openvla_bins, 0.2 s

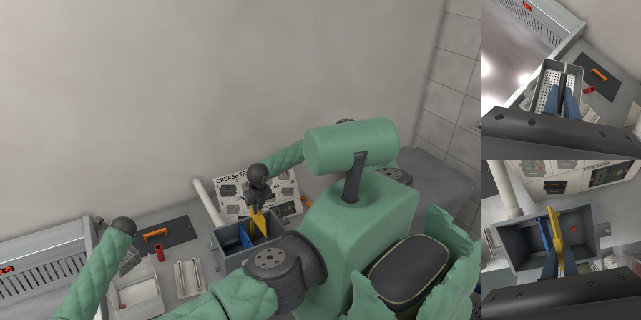R 71 214 1520, 2 76 65, 92 -27 29, 11. L -453 309 1296, -40 42 81, 64 -51 58, 12. Base. Camera 1304, -6 -82 -56

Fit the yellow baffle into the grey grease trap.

127 129 128 128 128 128 0 128 128 128 128 128 128 0 128 128 128
